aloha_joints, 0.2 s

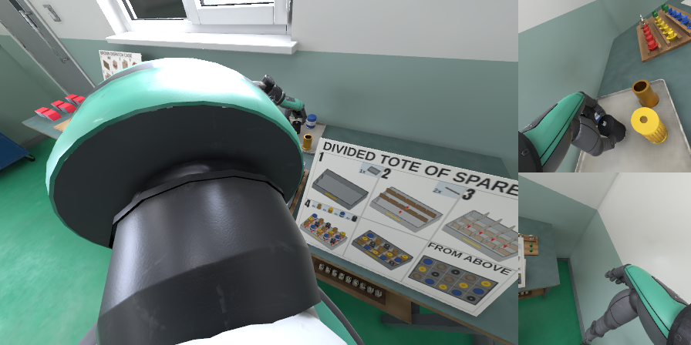R joints 10 124 32 102 117 -79 28, 418 -310 527, 0 0 -100, 100 0 0, 96, tips 15 -12 123, 21 106 124, 4 106 125, -13 107 122, -28 104 102. L joints 18 81 -35 48 -30 52 95, 414 671 57, 16 -4 -99, -94 31 -17, 22, tips 15 -20 124, 15 -71 125, 7 -43 71, -10 -40 63, -21 -39 57. Torso joints 282. Base. Head 71 48. Camera 63 75 532, 15 63 -76, 94 -33 -8
[0.311, 1.422, -0.606, 0.843, -0.528, 0.905, 1.651, 0.23, 0.015, -0.020, 0.124, 0.015, -0.071, 0.125, 0.007, -0.043, 0.071, -0.010, -0.040, 0.063, -0.021, -0.039, 0.057, 0.171, 2.162, 0.552, 1.787, 2.035, -1.382, 0.489, 1.00, 0.015, -0.012, 0.123, 0.021, 0.106, 0.124, 0.004, 0.106, 0.125, -0.013, 0.107, 0.122, -0.028, 0.104, 0.102, 0.282, 0.000, 0.000, 0.000, 1.234, 0.844]

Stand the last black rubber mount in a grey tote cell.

[0.252, 1.547, -0.606, 0.946, -0.435, 0.894, 1.680, 0.07, 0.015, -0.032, 0.122, 0.016, -0.061, 0.123, 0.007, -0.043, 0.069, -0.010, -0.040, 0.061, -0.020, -0.040, 0.055, 0.173, 2.160, 0.551, 1.788, 2.034, -1.383, 0.488, 1.00, 0.015, -0.012, 0.123, 0.021, 0.106, 0.124, 0.004, 0.106, 0.125, -0.013, 0.107, 0.122, -0.028, 0.104, 0.102, 0.282, 0.000, 0.000, 0.000, 1.233, 0.844]
